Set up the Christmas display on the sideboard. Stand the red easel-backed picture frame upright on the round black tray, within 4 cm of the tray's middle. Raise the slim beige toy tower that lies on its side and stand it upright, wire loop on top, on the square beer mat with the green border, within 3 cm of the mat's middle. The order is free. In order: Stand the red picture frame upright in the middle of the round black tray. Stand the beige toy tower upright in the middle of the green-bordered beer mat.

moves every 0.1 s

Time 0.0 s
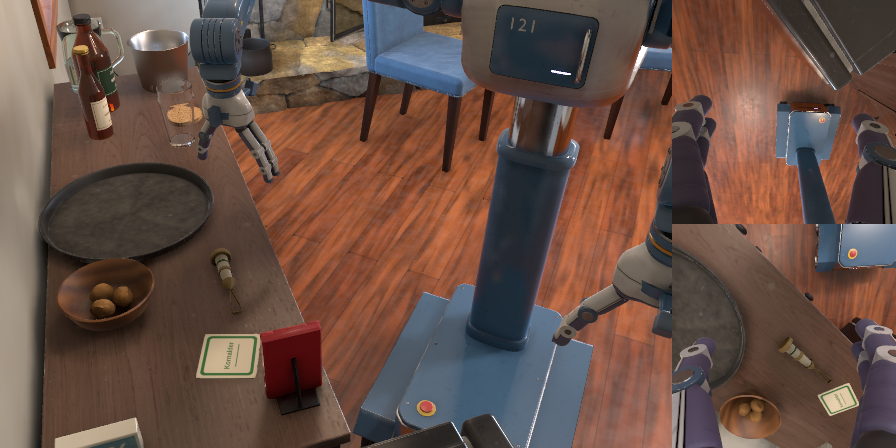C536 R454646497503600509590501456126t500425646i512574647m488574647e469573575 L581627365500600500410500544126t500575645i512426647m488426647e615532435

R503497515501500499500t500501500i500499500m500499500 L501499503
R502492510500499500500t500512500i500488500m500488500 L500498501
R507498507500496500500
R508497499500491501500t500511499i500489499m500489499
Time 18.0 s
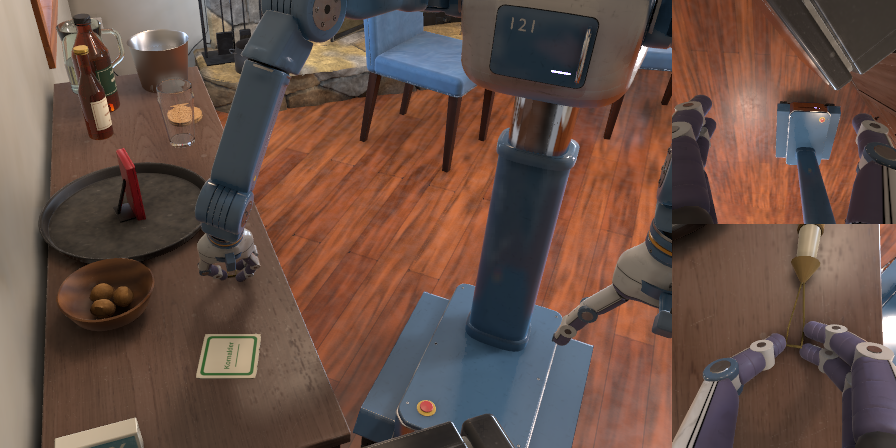C536 R450685466487591540595500532014t500493646i512526647m488523647e491567487 L580627365500600500410500544126t500575645i512426647m488426647e615532435

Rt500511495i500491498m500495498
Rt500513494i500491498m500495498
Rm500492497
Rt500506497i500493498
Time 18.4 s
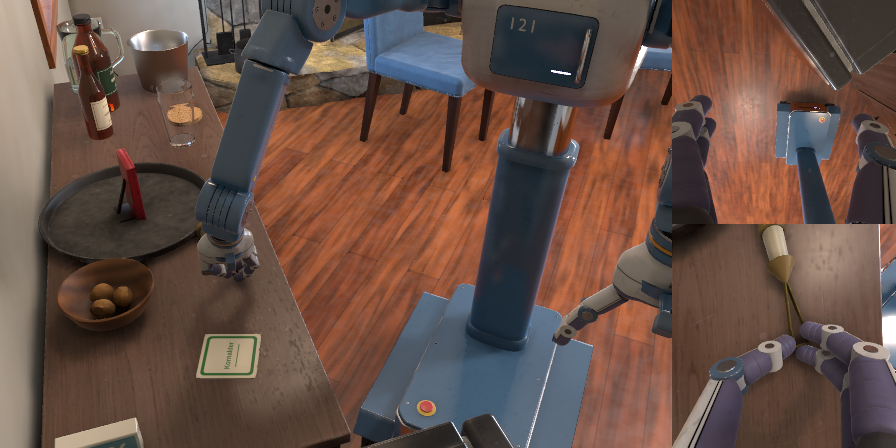C536 R450685466487591540595500532001t500502642i512523646m488518645e491567487 L580627365500600500410500544126t500575645i512426647m488426647e615532435

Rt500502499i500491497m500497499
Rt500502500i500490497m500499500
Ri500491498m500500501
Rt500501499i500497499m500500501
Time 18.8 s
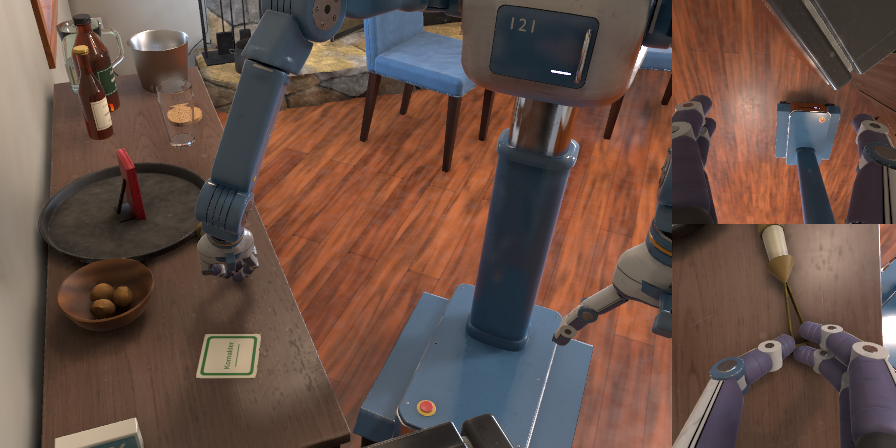C536 R450685466487591540595500532001t500502643i512523647m488516645e491567487 L580627365500600500410500544126t500575645i512426647m488426647e615532435

R500497504t500500499i500501500m500501500
R500496504t500498499i500503500m500503499
R500495504t500495500i500505500m500505500
R500491503t500474502i500514500m500517501
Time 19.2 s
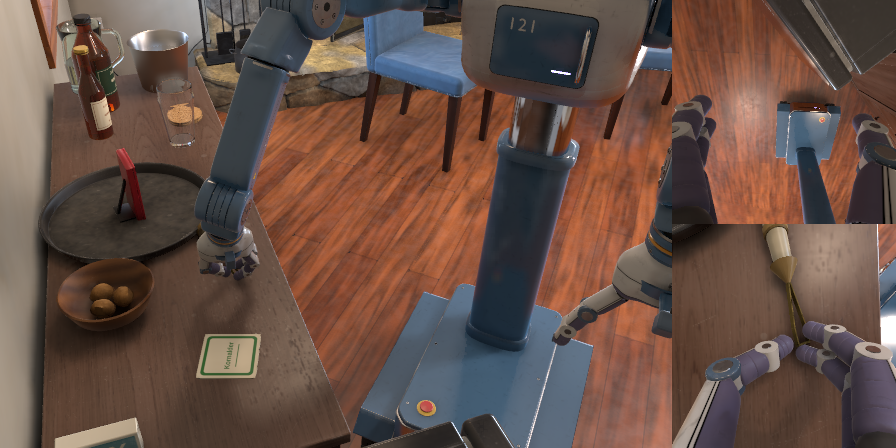C536 R450684466487591540595500532008t500498642i512526647m488520645e491566487 L580627365500600500410500544126t500575645i512426647m488426647e615532435

R500484503t500470503i500520500m500524502
R500472506500498501500t500470502i500514500m500517501
R498461510500496501500t500482501i500504500m500506501
R493463523501494500500i500496499m500498500
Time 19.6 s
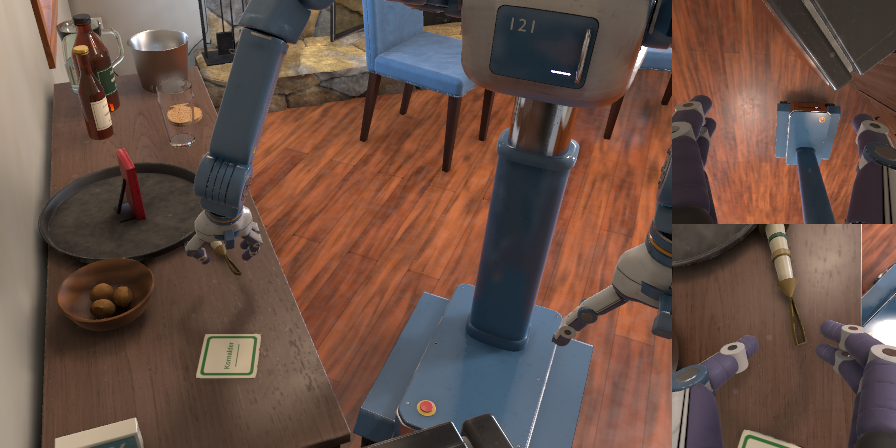C536 R450672467485591539593501536056t500466645i512541647m488538647e490556490 L580627364500600500410500544126t500575645i512426647m488426647e615533435

R487473538501492500500t500496500i500495500
R484487545501491500500m500499500
R484496545501492501500i500498500
R488503539501493501500
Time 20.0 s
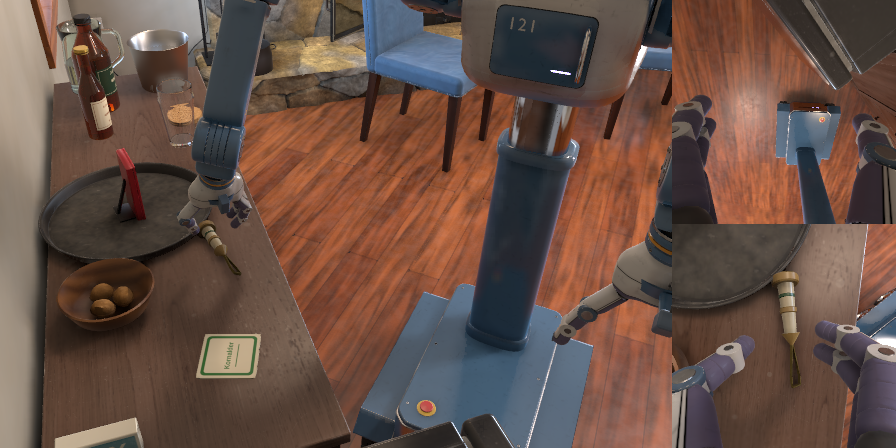C536 R443668483480591537588500547056t500463645i512536647m488536647e482547504 L580626365500600500410500544126t500575645i512426647m488426647e615533435

R491505530501494501500
R495506521
R498505514501498501500
R500503508
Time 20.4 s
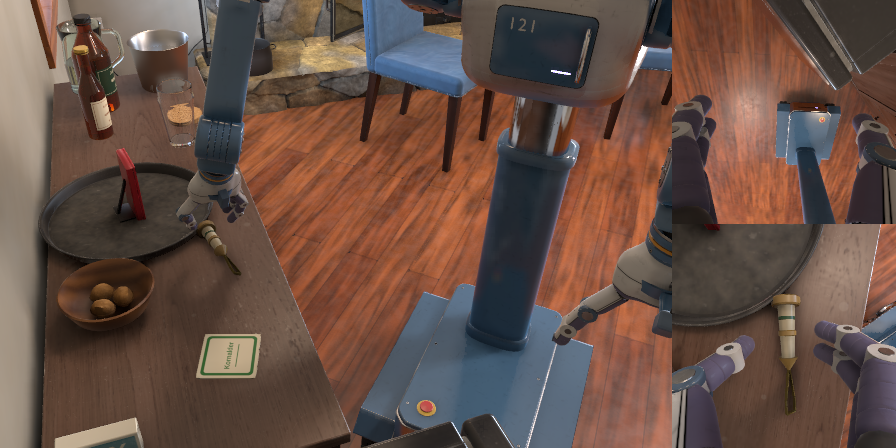C536 R441671489478591536586500552056t500463645i512536647m488536647e477548511 L580627365500600500410500544126t500575645i512426647m488426647e615533435

R500500506501500500500
hold
hold
R503502503t500503500i500496500m500496500
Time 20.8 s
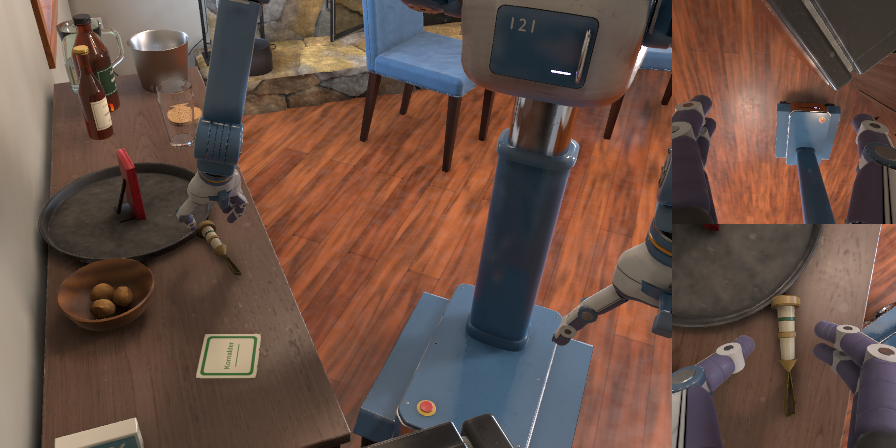C536 R441671489478591536586500552056t500463645i512536647m488536647e477549511 L580627365500600500410500544126t500575645i512426647m488426647e615532435

R504508502t500505500i500495500m500495500
R504516502i500495500m500495500
R504522503t500505500i500495500m500495500
R502523504500500501500t500505500i500495500m500495500
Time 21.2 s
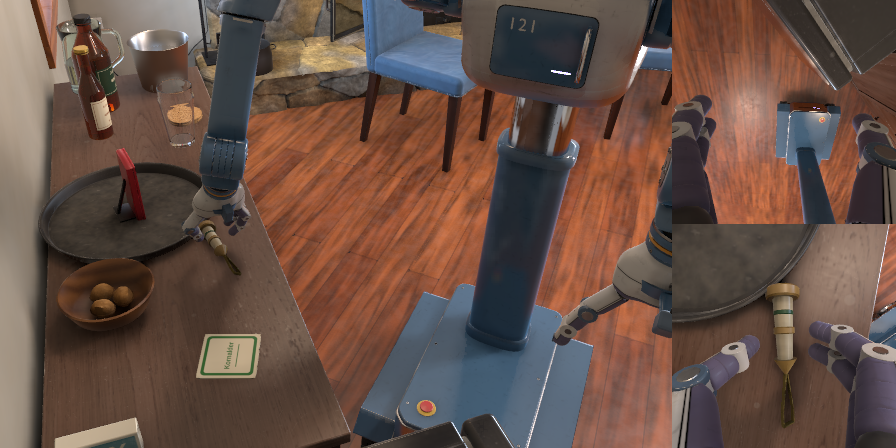C536 R443679489479591537586499551044t500469645i512530647m488530647e478553506 L580627365500600500410500544126t500575645i512426647m488426647e615532435

R501520504t500505500i500495500m500495500
R500513504t500505500i500495500m500495500
R501507504t500505500i500495500m500495500
Rt500505500i500495500m500495500
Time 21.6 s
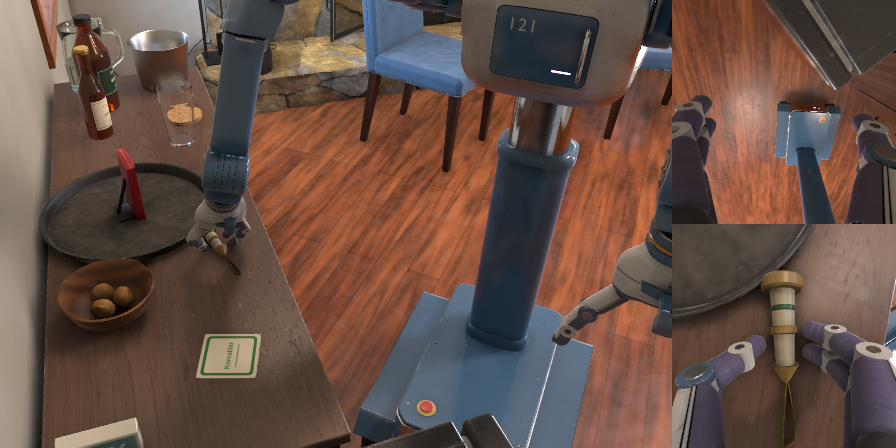C536 R443685489478591536586500552032t500475645i512525647m488525647e479559502 L580627365500600500410500544126t500575645i512426647m488426647e615532435

Rt500505500i500495500m500495500
Rt500505500i500495500m500495500
Rt500505500i500495500m500495500
Rt500505500i500495500m500495500
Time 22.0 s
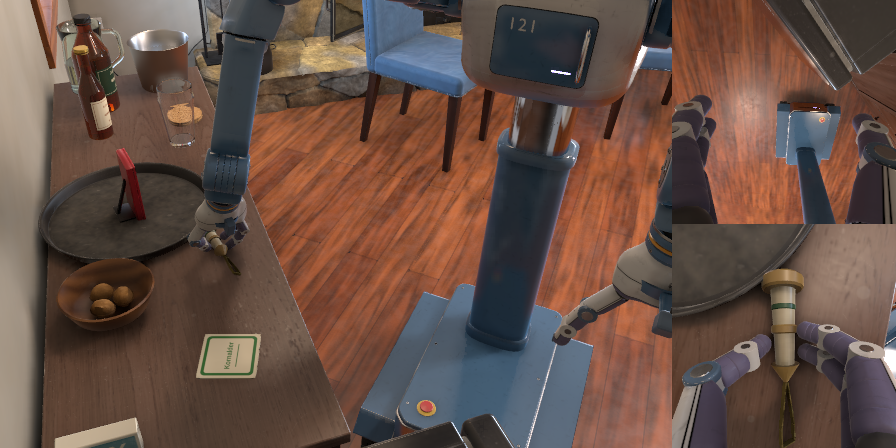C536 R443685489478591536586500552023t500479646i512520647m488520647e479559502 L580627365500600500410500544126t500575645i512426647m488426647e615532435

Rt500501500i500499500m500499500
Rt500506497i500496498m500495498
Rt500511496i500492497m500492497
Rt500515494i500490496m500489496
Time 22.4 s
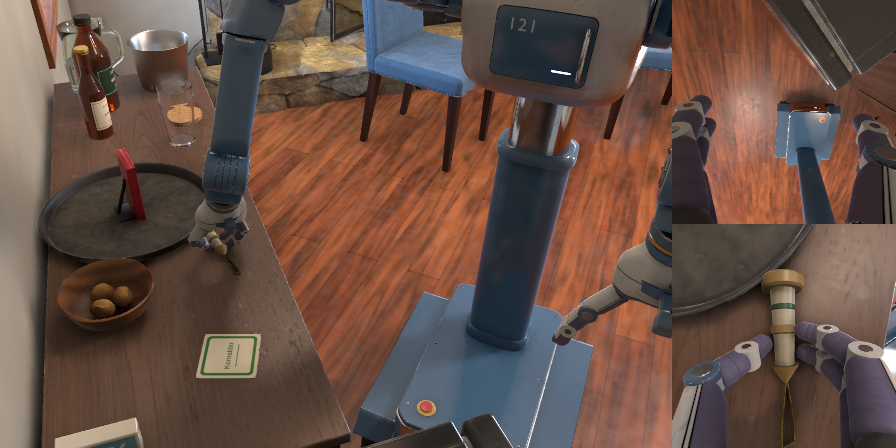C536 R443685489478591536586500552021t500480645i512518646m488519647e479559502 L580627365500600500410500544126t500575645i512426647m488426647e615533435

hold
R501497505i500490497
R501490505m500489496
R501481505498501500500
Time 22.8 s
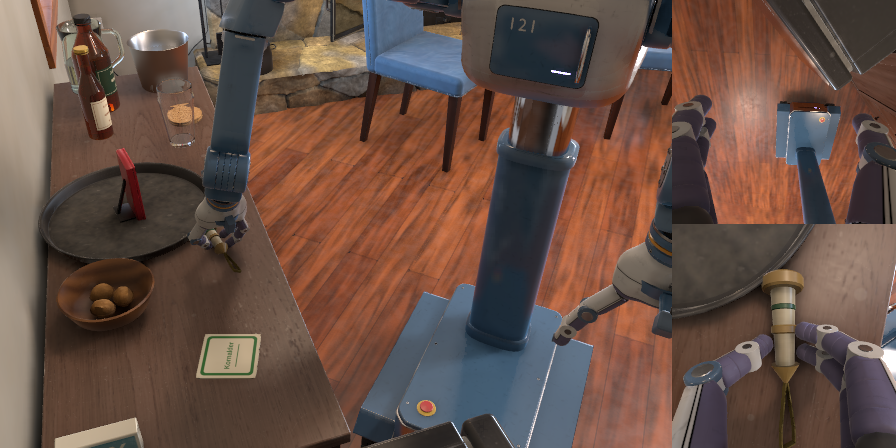C536 R443684489478591536586500552021t500481645i512518646m488519646e479558503 L580627365500600500410500544126t500575645i512426647m488426647e615532435

R500470504492503499500
R501464503487505498500
R502460500483507497500
R503461497482508497500
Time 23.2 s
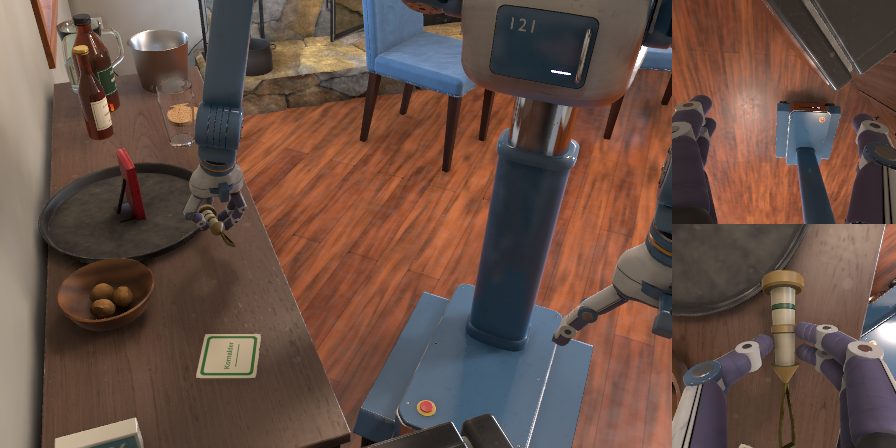C536 R443671487483596521588506546021t500481645i512518646m488519646e474546520 L580627365500600500410500544126t500575645i512426647m488426647e615533435

R505465491482508497500
R506469486482508497500
R508474480481507497500
R509479477481507497500
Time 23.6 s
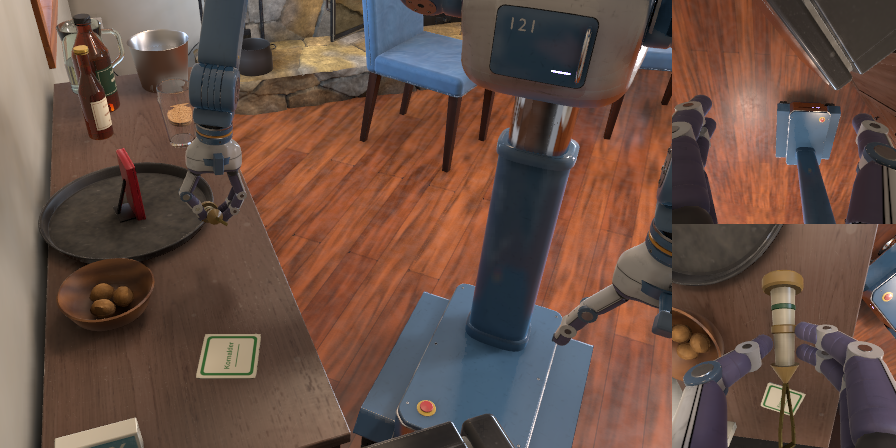C536 R446658477488599493594513533021t500481645i512518646m488519646e471542539 L580627365500600500410500544126t500575645i512426647m488426647e615533435

R510485475481507497500
R510490474482507498500
R511495473482506498500
R513497473481505498500
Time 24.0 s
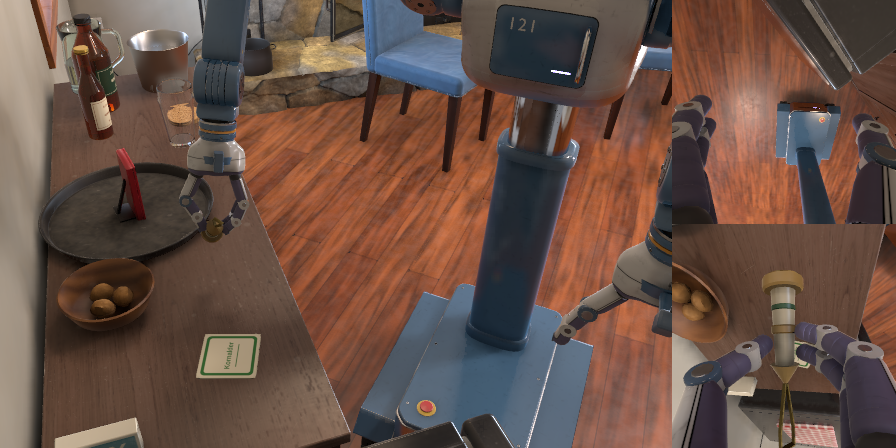C536 R449655462490594468597516519021t500481645i512518646m488519646e472541540 L580627365500600500410500544126t500575645i512426647m488426647e615532435

R516499475481505497500
R519499476481506496500
R519500475480506497500
R515500473479507498500
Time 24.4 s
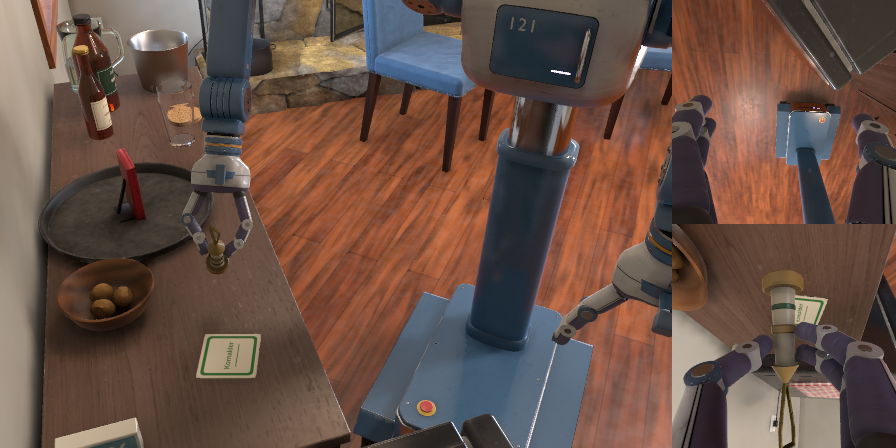C536 R452655446492583445599514506021t500481645i512518646m488519646e473542532 L580626365500600500410500544126t500575645i512426647m488426647e615532435

R513502472479507500500
R514504471480508499500
R513509470480507498500
R511514470480506497500
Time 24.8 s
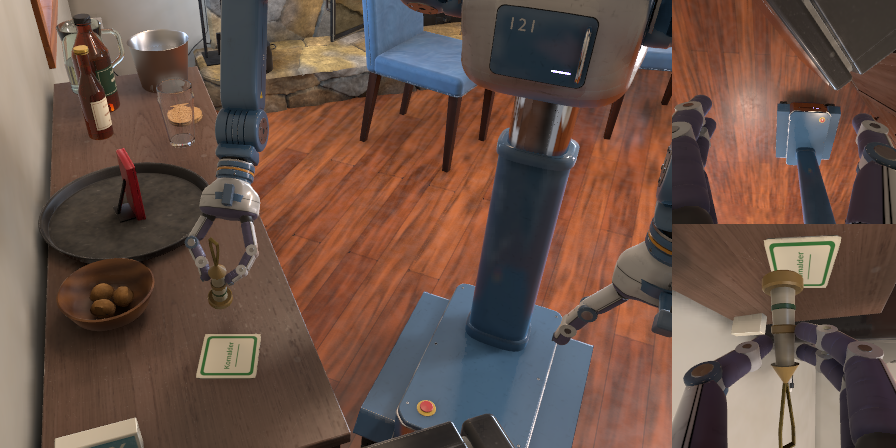C536 R455658432487565425599511492021t500481645i512518646m488519646e475545518 L580626365500600500410500544126t500575645i512426647m488426647e615532435

R509520475481505497500
R508523482483505497500
R506524490486504497500
R504522495489502497500
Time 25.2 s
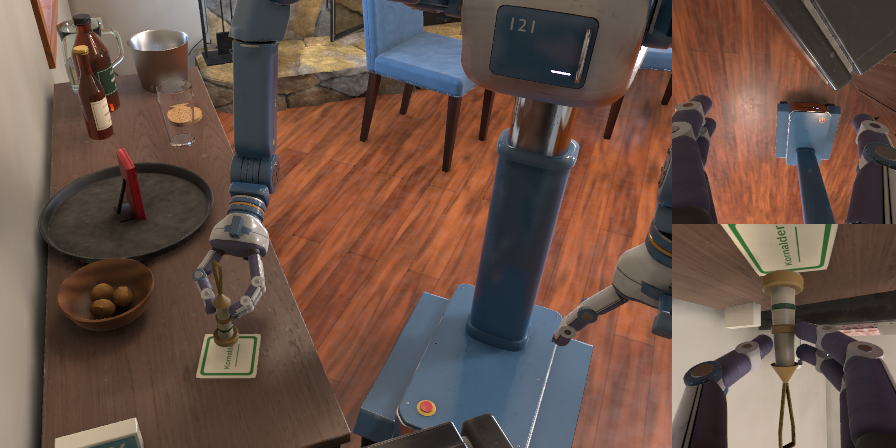C536 R457666424485548414599503484021t500481645i512518646m488519646e479558502 L580627365500600500410500544126t500575645i512426647m488426647e615532435

R503516499
R502511502498500499500
R501505503
hold
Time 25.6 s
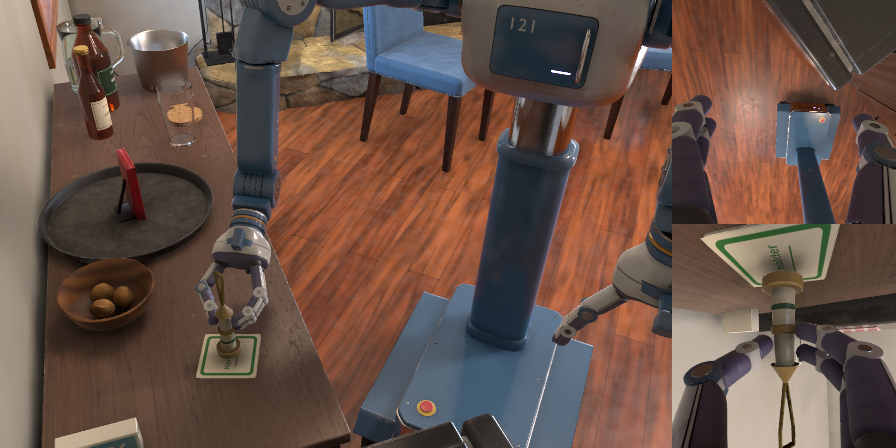C536 R458670423485545412599501484020t500481645i512518646m488519646e480565499 L580627365500600500410500544126t500575645i512426647m488426647e615532435

hold
hold
hold
R500499503
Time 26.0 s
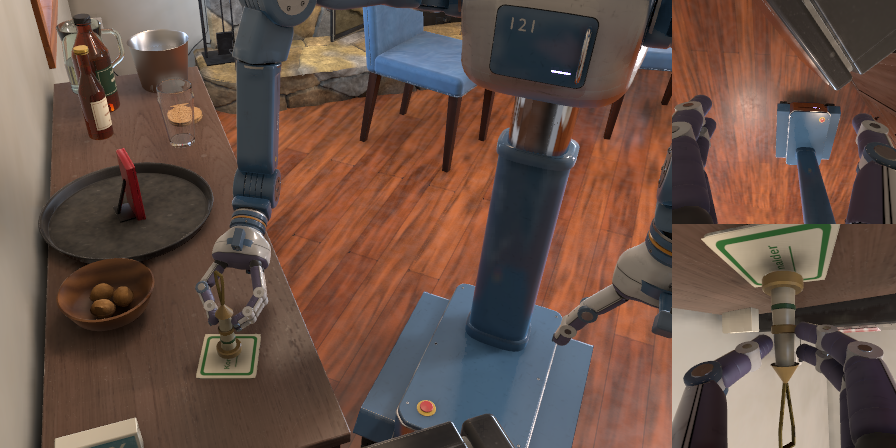C536 R458671423485546412599501484020t500481645i512518646m488519646e480565499 L580627365500600500410500544126t500575645i512426647m488426647e615532435

hold
hold
hold
R500500503
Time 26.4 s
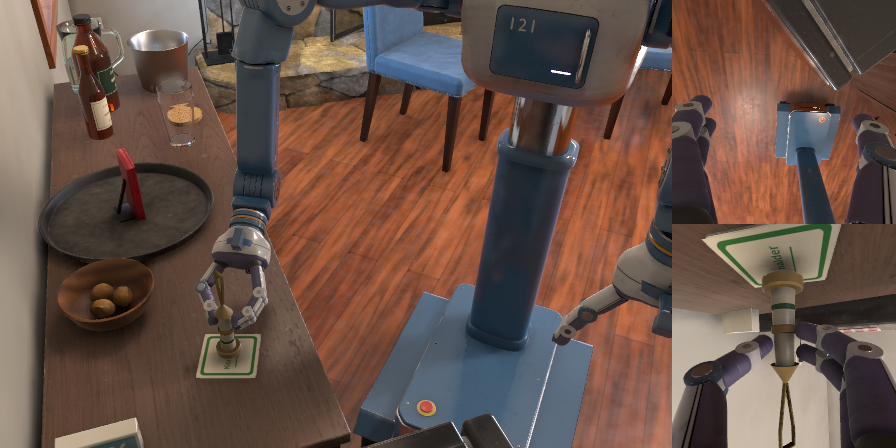C536 R458671423485546412599501484020t500481645i512518646m488519646e480565499 L580627365500600500410500544126t500575645i512426647m488426647e615532435

R500502502
R500504502
R501504502
R501504503
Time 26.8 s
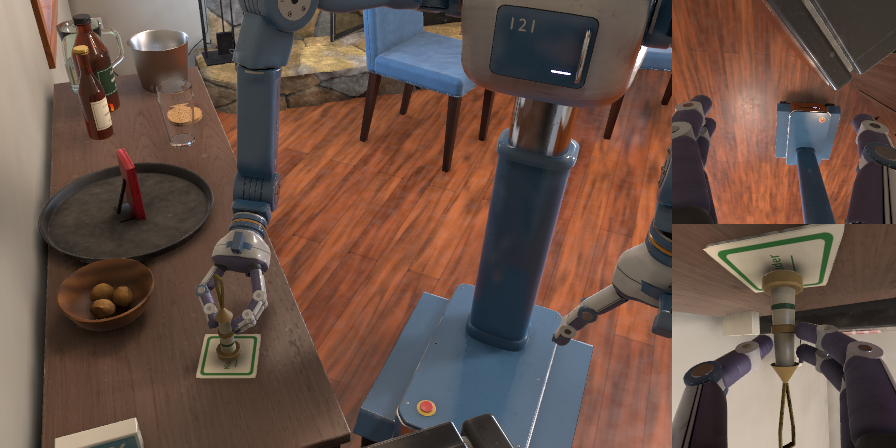C536 R458672423485546412599501484020t500481645i512518646m488519646e480567498 L580627365500600500410500544126t500575645i512426647m488426647e615532435

R501504503
R500505502
R500505502
R502498502
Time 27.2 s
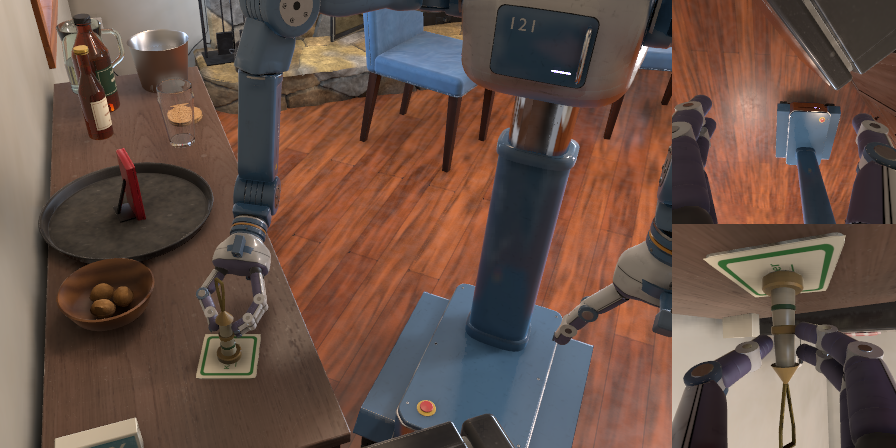C536 R458674423485545412599501484020t500481645i512518646m488519646e481569497 L581626365500600500410500544126t500575645i512426647m488426647e615532435

R501498502
hold
hold
hold
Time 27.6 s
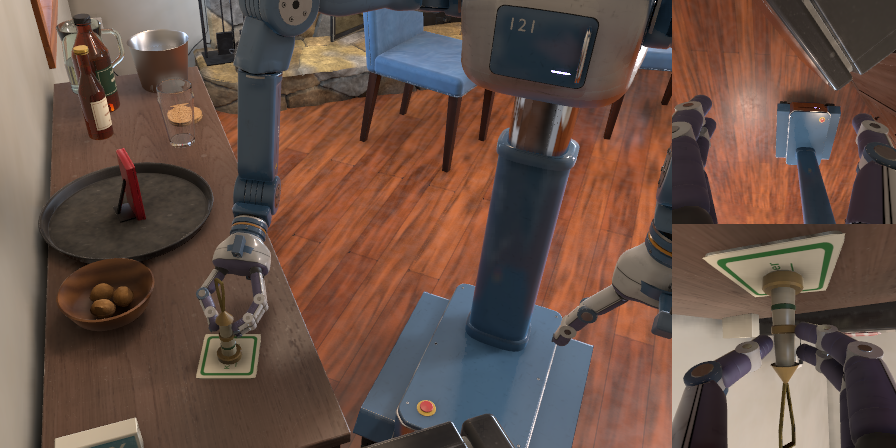C536 R458674423485546412599501484020t500481645i512518646m488519646e481568497 L580627365500600500410500544126t500575645i512426647m488426647e615533435

hold
hold
Ri500491497m500490497
R500498504t500506498i500496499m500495499
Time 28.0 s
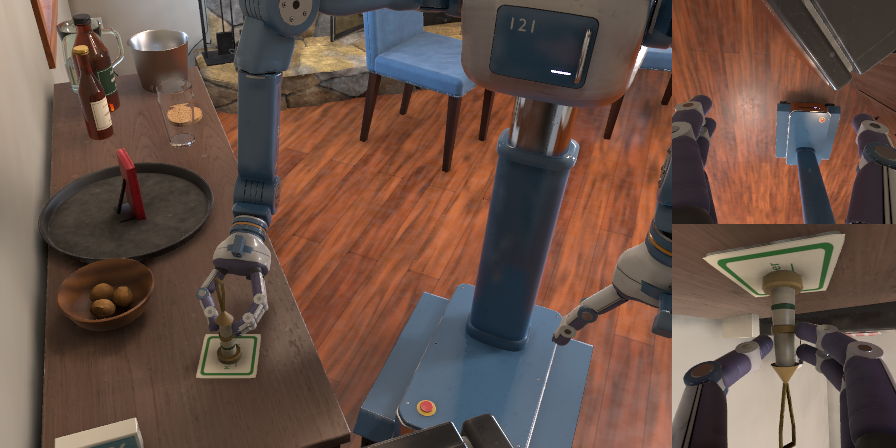C536 R458674423485546412599501484020t500481645i512518646m488519646e481568497 L580627365500600500410500544126t500575645i512426647m488426647e615532435

Rt500499500i500501500m500501500
R501499505t500498500i500502500m500502500
R501499505t500496500i500504500m500504500
R502498508t500488500i500512500m500512500
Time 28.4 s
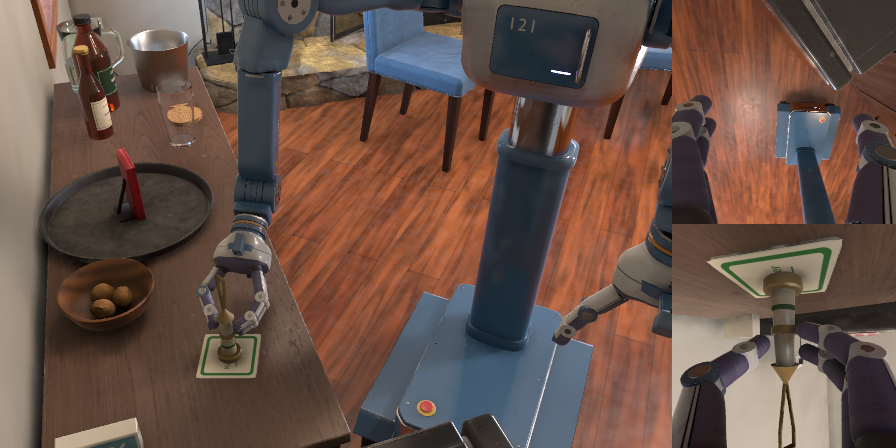C536 R458674424485546412599501484027t500477645i512521646m488522647e480568498 L580627365500600500410500544126t500575645i512426647m488426647e615532435

R503497513t500478500i500522500m500521500
R504495523i500519500m500518500
R505491532t500489500
R506483541t500496500
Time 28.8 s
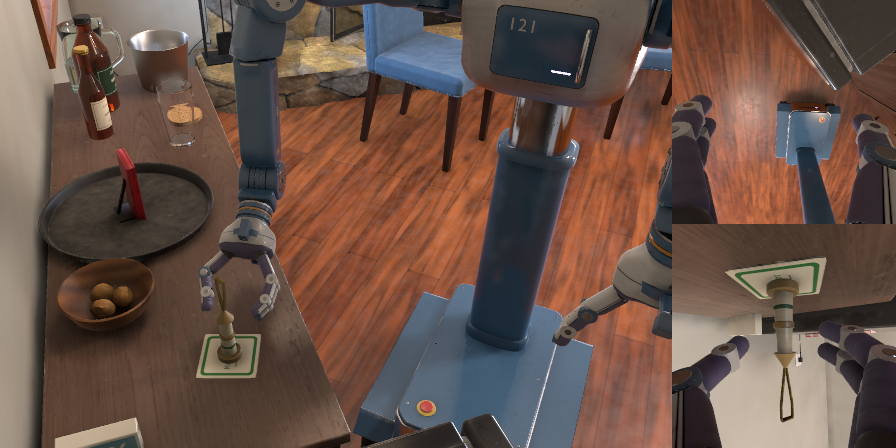C536 R459672431485546412599501484065t500458645i512540646m488540647e476566504 L580627364500600500410500544126t500575645i512426647m488426647e615533435

R507476546
R506473543
R505473537
R502479527
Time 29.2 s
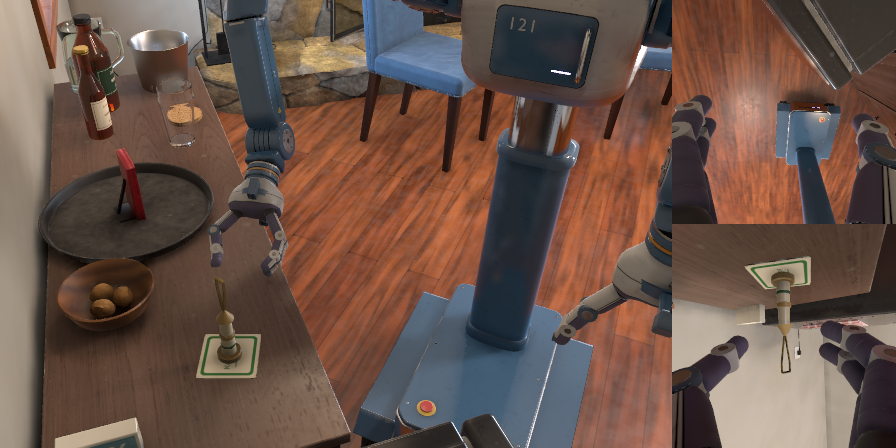C536 R462661448485545412599501484067t500457646i512542646m488542647e467559531 L580627365500600500410500544126t500575645i512426647m488426647e615533435

R501485519
R500492511
hold
R499498504500501500500
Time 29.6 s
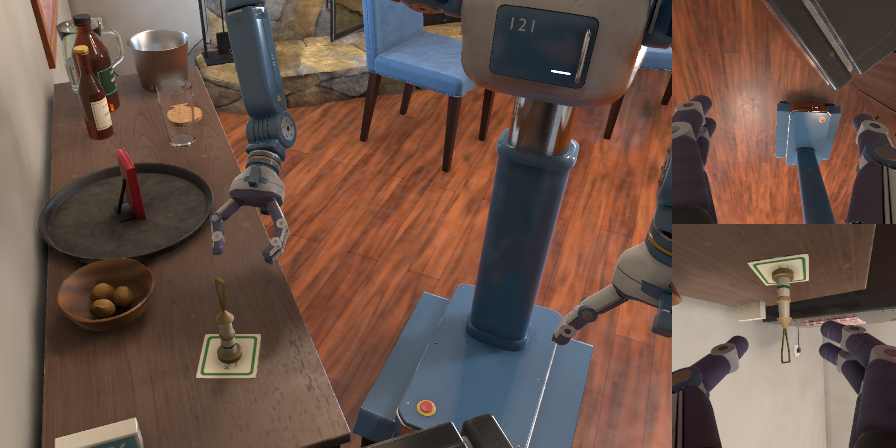C536 R462659451485545412599501484067t500457646i512542646m488542647e465560544 L580627365500600500410500544126t500575645i512426647m488426647e615533435

hold
hold
hold
hold
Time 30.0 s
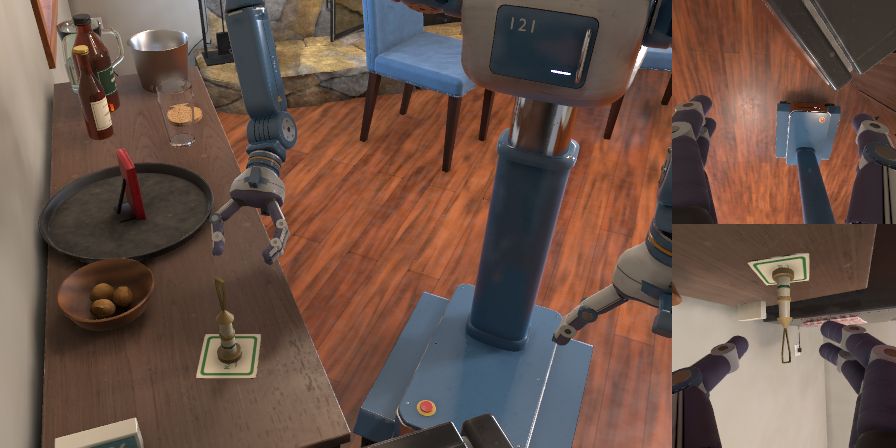C536 R462659451485545412599501484067t500457646i512542646m488542647e465560543 L580627365500600500410500544126t500575645i512426647m488426647e615532435

R499497505
hold
hold
hold
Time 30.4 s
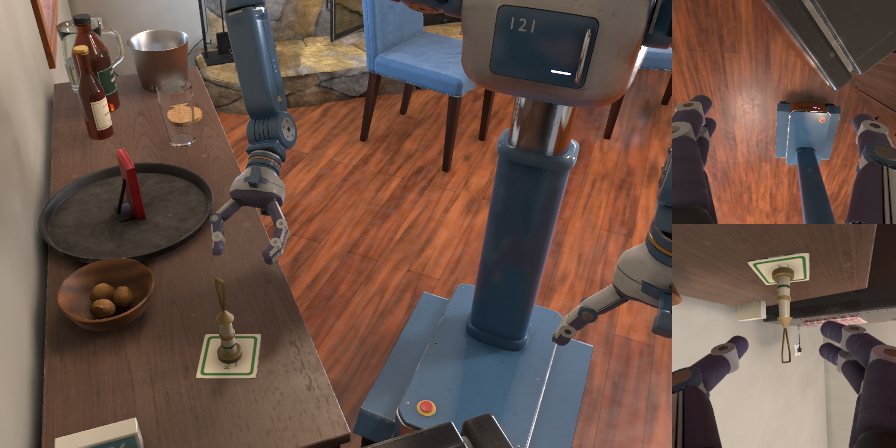C536 R462659451485545412599501484067t500457646i512542646m488542647e465560543 L580627365500600500410500544126t500575645i512426647m488426647e615533435

hold
hold
hold
hold
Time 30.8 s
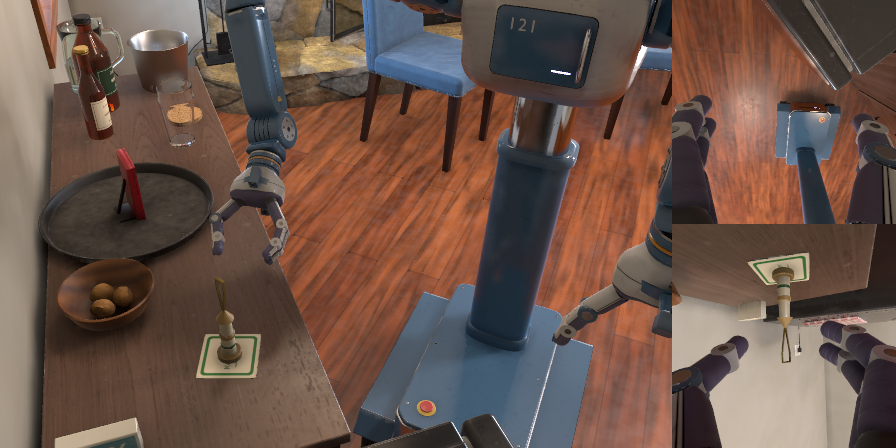C536 R462659451485545412599501484067t500457646i512542646m488542647e465560543 L580627365500600500410500544126t500575645i512426647m488426647e615533435

hold
hold
hold
hold
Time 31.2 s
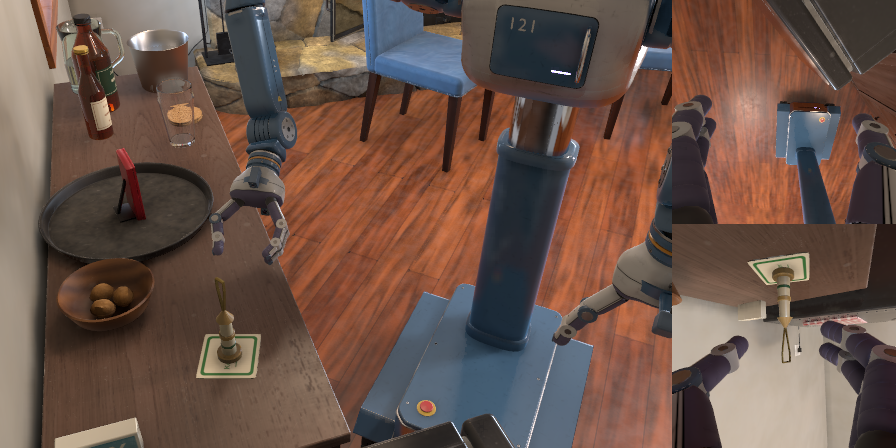C536 R462659451485545412599501484067t500457646i512542646m488542647e465560543 L580627365500600500410500544126t500575645i512426647m488426647e615533435

done
